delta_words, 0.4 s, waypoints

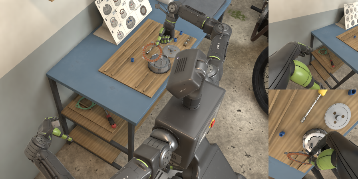R 145 1282 1360, -52 48 -71, 27 88 40, 0, tips 15 40 124, 17 53 125, 7 45 63, -10 42 56, -22 42 51. L -277 1151 721, 51 77 39, 61 1 -80, 96, tips 15 12 123, 21 -106 124, 4 -106 125, -13 -107 122, -28 -104 102. Base. Camera 1434, 1 78 63, 100 -1 0

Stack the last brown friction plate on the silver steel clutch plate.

R right 45 down 22 away 5 tipnear 1t501512495i501490496m500500500r500500500l501499501 L left 1 tipaway 0 B500500500
